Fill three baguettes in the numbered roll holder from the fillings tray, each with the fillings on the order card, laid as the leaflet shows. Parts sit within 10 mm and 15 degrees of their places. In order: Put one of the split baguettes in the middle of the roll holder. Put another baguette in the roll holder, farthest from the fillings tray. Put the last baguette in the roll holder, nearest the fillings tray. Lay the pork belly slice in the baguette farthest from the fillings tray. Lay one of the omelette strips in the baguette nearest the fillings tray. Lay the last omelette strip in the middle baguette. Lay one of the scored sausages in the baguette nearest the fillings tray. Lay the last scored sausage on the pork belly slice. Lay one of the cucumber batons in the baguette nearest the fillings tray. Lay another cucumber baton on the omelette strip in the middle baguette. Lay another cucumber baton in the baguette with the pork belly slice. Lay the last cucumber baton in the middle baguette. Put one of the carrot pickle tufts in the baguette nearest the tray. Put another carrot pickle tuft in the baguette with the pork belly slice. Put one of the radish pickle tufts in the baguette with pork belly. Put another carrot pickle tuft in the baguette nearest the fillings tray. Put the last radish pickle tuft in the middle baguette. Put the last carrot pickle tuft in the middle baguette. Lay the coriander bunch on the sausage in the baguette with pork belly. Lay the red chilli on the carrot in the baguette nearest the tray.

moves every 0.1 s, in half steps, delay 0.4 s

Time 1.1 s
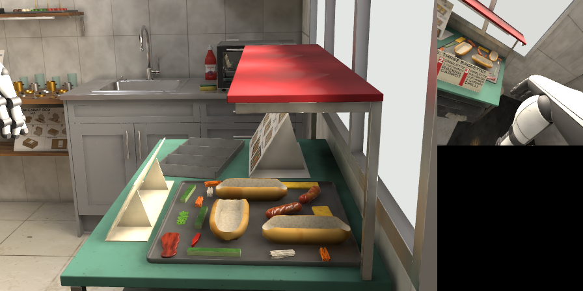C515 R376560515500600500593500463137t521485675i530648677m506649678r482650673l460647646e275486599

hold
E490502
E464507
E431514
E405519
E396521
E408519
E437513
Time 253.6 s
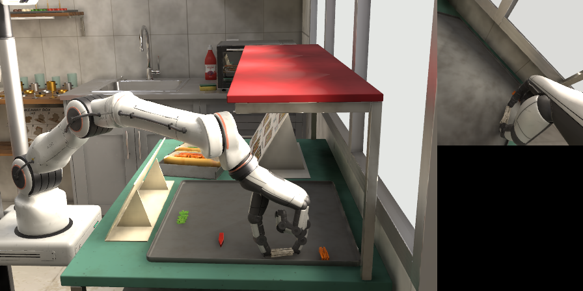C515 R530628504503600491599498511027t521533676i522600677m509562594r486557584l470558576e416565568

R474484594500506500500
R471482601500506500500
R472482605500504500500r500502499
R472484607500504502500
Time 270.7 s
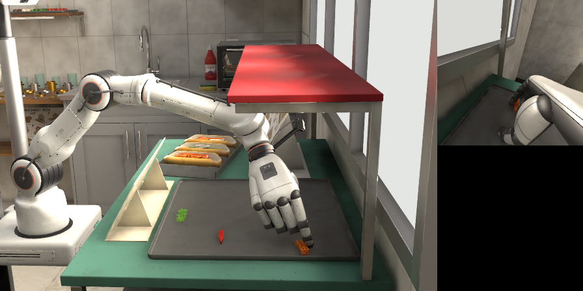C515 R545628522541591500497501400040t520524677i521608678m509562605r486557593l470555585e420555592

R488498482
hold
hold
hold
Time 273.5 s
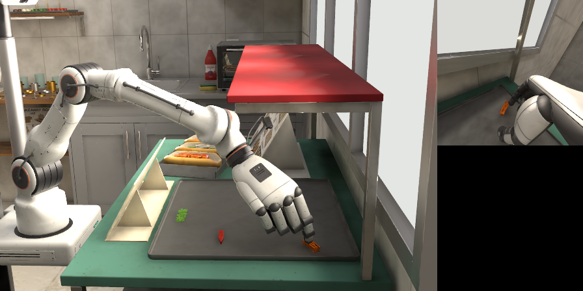C515 R541625515535592519549500413039t521525677i521608678m509562605r486557593l470555585e411551583

R498496502
hold
hold
R498498502500506500500
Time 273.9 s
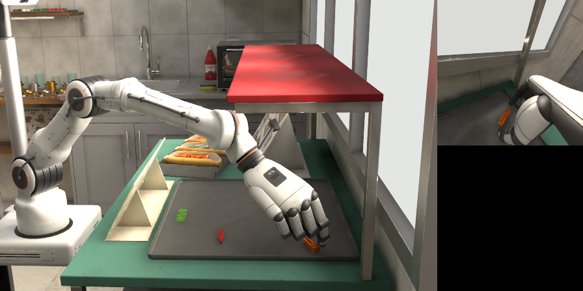C515 R545624511533592522556500417039t521525677i521608678m509562605r486557593l470555585e415557579

R500498502500510500500
R503498503500516500500
R503500503498522500500
R503500505498522500500
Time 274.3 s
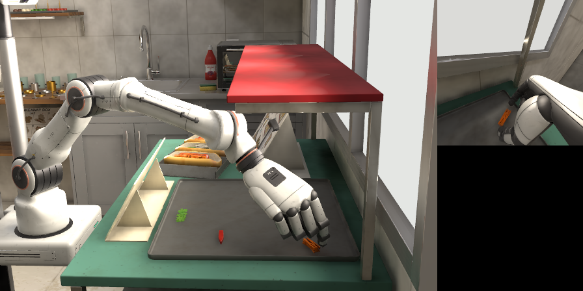C515 R545624511534591522555500416039t521525677i521608678m509562605r486557593l470555585e415556579

R501502506498520500500
R501510504498514502500
R501516504499506504500
R500518502499502504500
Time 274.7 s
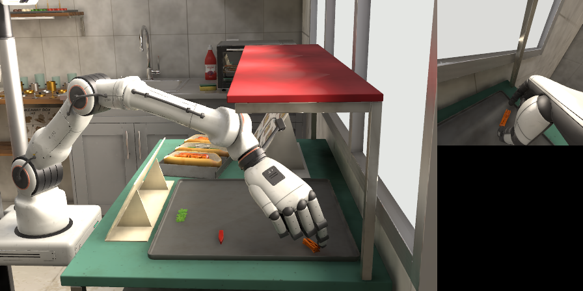C515 R546625512537591517543500410039t521525677i521608678m509562605r486557593l470555585e415556581

R498514500498502502500
R498506500498500502500
hold
hold
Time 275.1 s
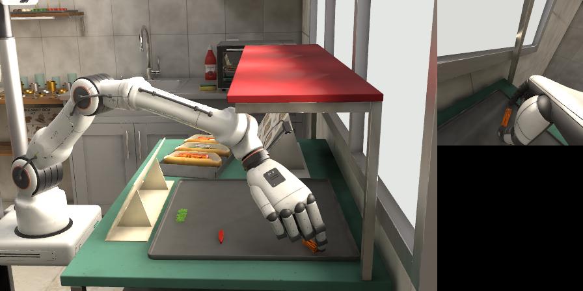C515 R546628512536592514535500406039t521525677i521608678m509562605r486557593l470555585e417556583

hold
Rt500504500i500497500
Rt500509500i500492500
Rt500513500i500488500
Rt499512500i500488500
Rt499502499i500497499m500500499l500500499
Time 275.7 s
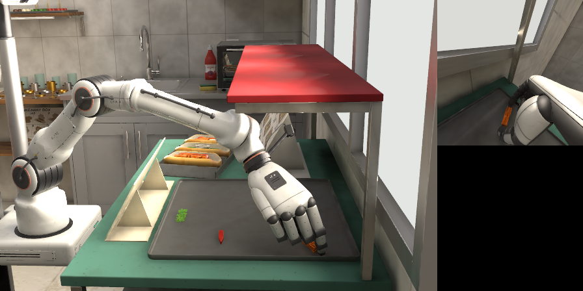C515 R546629512535593513535500406039t522525677i521608678m509562605r486557593l470555585e418557583

Rt500505498i501494498m500500496r500500496l501500496
Rt500506498m500499495
Rt500509499i501492499m500500495r500500496l501501496
Rm500500495r499500496l501501496
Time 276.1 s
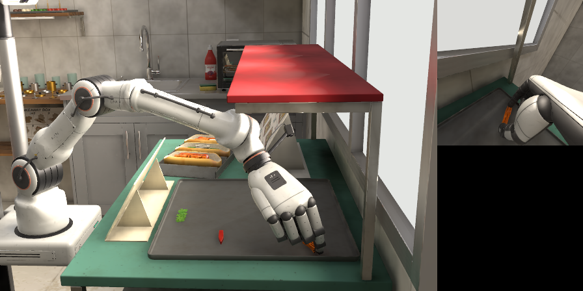C515 R546629512535593513535500406028t522532678i521601679m509562605r486557593l470555585e418557583

Rm500500496r499500496
Rm500500496r500501496l500501497
R498498502m500500496r500501496l500501497
R495488505499500496500m500500496r500501496l500501497
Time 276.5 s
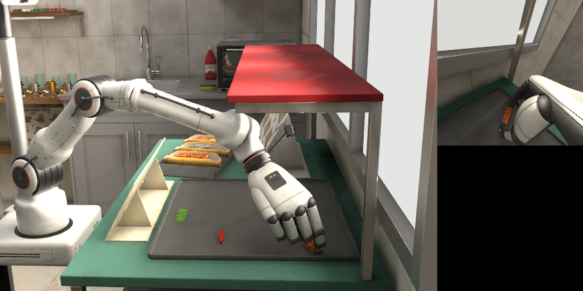C515 R546629512535593513535500406028t522532677i522600678m509561600r486557590l470555581e418557583

R493476514497498495500m500500496r500501496l500501497
R486470530497496495500
R480476548499494496500m500502498r499502498l500501498
R472482568500490498500
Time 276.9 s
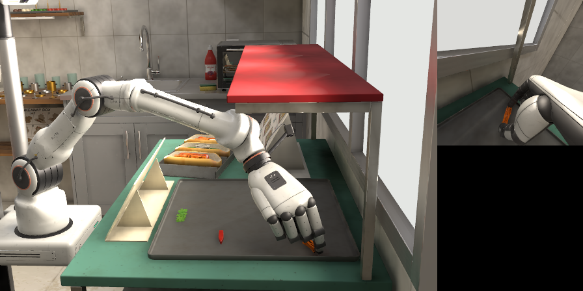C515 R546629512535593513535500406027t522532677i521600678m509562594r486558584l470557576e417556583

R465484584500486498500
R462484595500486500500m500501499r500502499l500501499
R460484599500486502500
R461482601500484502500
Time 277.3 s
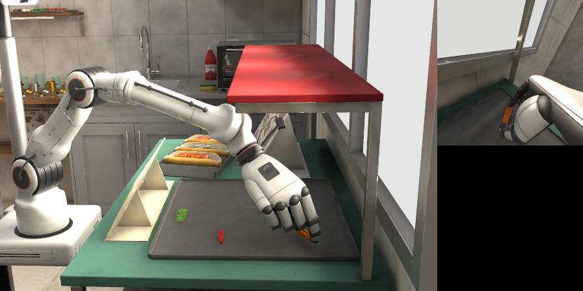C515 R543624520538591513538497408028t521532677i521600678m509563590r486559580l469558573e410548589

R461482601502484502500
R461484601502484502500
R461484601503484503500
R461482601503484503500
